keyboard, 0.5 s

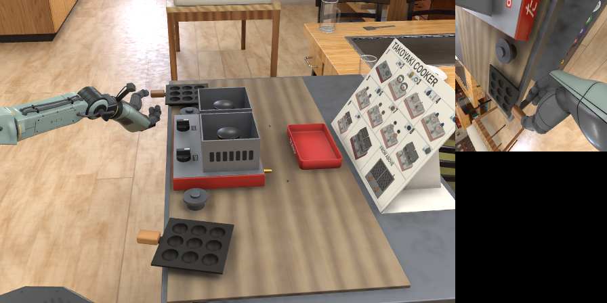R -246 690 1388, 22 -1 97, 40 91 -8, 38, tips 19 28 149, 31 85 150, 8 84 150, -13 48 79. Camera 719, 0 53 85, 100 0 0

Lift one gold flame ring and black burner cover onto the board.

> d1 r9 s8 k2 q3 l3 z11 thumb 0 -7 0 index 0 7 0 middle 0 7 0
